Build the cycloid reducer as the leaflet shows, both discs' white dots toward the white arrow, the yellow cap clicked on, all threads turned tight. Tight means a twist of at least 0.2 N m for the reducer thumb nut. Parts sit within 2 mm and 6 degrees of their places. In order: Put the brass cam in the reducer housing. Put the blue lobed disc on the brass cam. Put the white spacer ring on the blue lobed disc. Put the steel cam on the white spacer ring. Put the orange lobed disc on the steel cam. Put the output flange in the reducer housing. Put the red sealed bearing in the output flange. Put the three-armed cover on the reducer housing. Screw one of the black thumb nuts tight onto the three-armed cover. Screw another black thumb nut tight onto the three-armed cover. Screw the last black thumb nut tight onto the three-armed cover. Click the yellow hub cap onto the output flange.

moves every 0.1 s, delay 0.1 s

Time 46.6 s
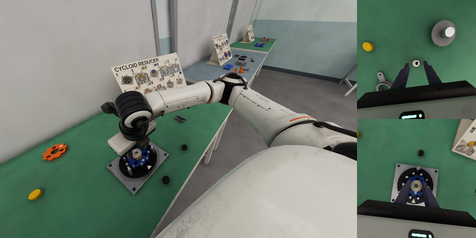C542 R456604315472594521559499581039e540549339 L389612239500600500568500426049e381547164

R500506500
R500505500
R500505500
R500505500
R500505500
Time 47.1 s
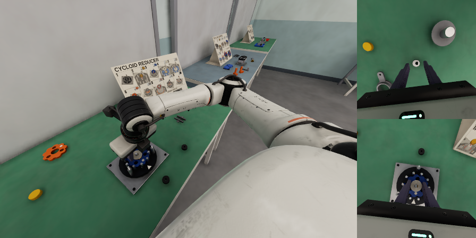C542 R456607315472594521559499581039e540551339 L389612239500600500568500426049e381547164

R500505500
R500505500
R500504500
R500503500
R500501500500500500510
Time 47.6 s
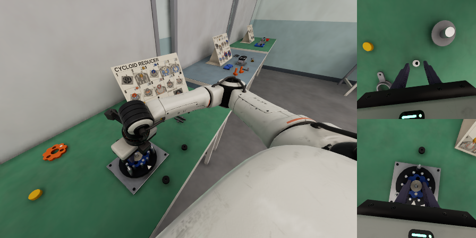C542 R456609315472594521559499581039e540552338 L389612239500600500568500426049e381547164

R500501500500500500508
hold
hold
hold
hold
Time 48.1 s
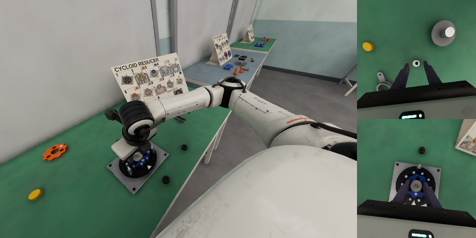C542 R456609315472594521559500581047e540552339 L389612239500600500568500426049e381547164

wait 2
R501487500 L500505501
R502474502500501500500 L500509501499501500500
R505466509500504500500 L500511501
R511466516499506499500 L500510501
R519468526499507499500 L500508500
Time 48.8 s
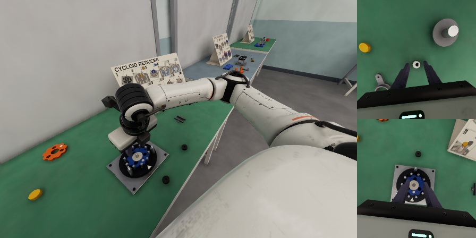C542 R458598318473594522562500579047e541548339 L389615239500600499567499426049e381548165

R525471535499508499500 L501506500500500500467
R529477540499509499500 L501503500
R530482542500509499500 L500501500
R532487544500509499500
R532490544499509499500
